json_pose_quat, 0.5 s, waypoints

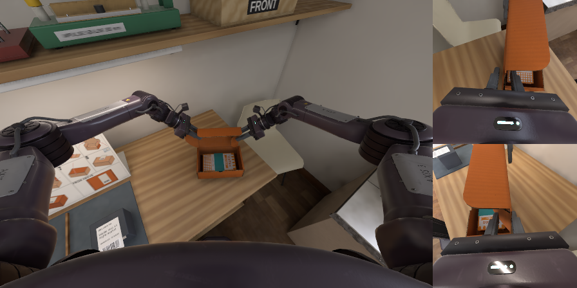R 603 -107 169, -4 78 -62, 100 5 0, 26. L 603 82 180, 4 -71 -70, -100 -5 0, 24. Base. Head 0 52. Camera 134 -1 705, 62 0 -79, 0 -100 0
{"right": {"position": [0.603, -0.107, 0.169], "rotation": [0.317, -0.621, -0.651, -0.300], "gripper": 0.026}, "left": {"position": [0.603, 0.082, 0.180], "rotation": [0.266, 0.670, -0.635, 0.278], "gripper": 0.024}, "base": [0.000, 0.000, 0.000], "head": [-0.001, 0.900]}

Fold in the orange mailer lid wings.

{"right": {"position": [0.612, -0.105, 0.169], "rotation": [0.315, -0.620, -0.651, -0.304], "gripper": 0.016}, "left": {"position": [0.613, 0.165, 0.230], "rotation": [0.264, 0.671, -0.635, 0.278], "gripper": 0.000}, "base": [0.000, -0.001, 0.000], "head": [-0.007, 0.901]}
